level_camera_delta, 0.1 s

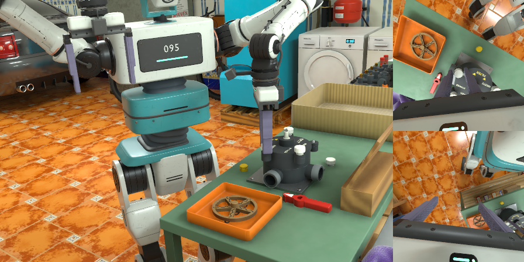R -247 220 1021, 0 100 0, 92 0 40, 128. L 153 415 1007, 0 100 0, 2 0 100, 35. Camera 528, -2 34 94, 100 7 0

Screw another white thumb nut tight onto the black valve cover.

R500500500500500500500 L500500500500500501465
